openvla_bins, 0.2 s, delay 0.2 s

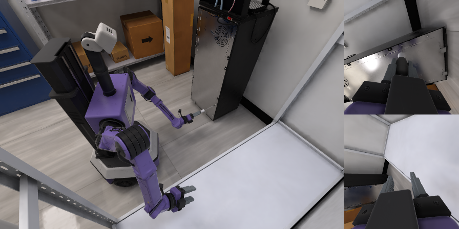R 96 388 807, 80 4 60, -16 98 14, 47. L 220 -10 1411, 86 -40 31, -24 22 95, 29. Base. Camera 1312, -3 -65 -76

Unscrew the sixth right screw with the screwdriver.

128 128 128 128 128 128 127 128 128 128 173 109 143 53 128 128 128
